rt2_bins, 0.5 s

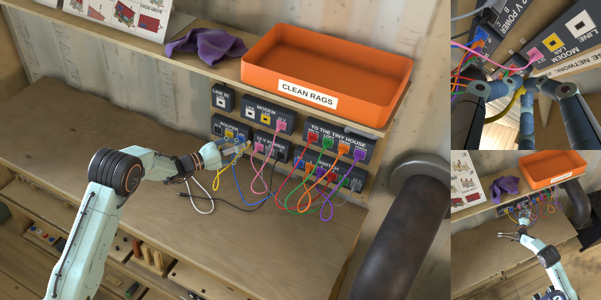R 727 -47 259, 85 -53 -1, 13 20 97, 5, tips 0 -13 146, 5 3 143, -11 8 146. Base. Camera -225 -570 1298, 61 38 -70, 52 -85 0

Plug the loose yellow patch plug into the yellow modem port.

0 170 124 144 94 151 148 255 128 128 128 127 128 127 129 127 127 128 128 128
